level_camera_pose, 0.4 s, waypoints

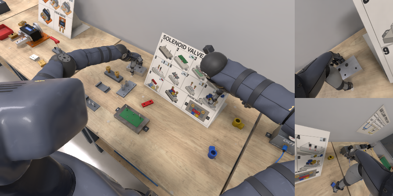R 275 547 401, 0 100 0, 100 0 7, 96, tips 15 -12 123, 21 106 124, 4 106 125, -13 107 122, -28 104 102. L -87 777 821, 0 100 0, -48 0 -88, 75, tips 15 -2 124, 21 -92 126, 4 -92 125, -12 -93 122, -27 -92 108. Base. Camera 799, -2 79 61, 100 3 0
R569637350500600500600500507096t500500500i500500500m500500500r500500500l500500500 L478694455500600500452500412075t500500500i500500500m500500500r500500500l500500500 B500500500

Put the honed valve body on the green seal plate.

L478695455500600500451500413065t500494500i500504500m500505500r500504500l500505501
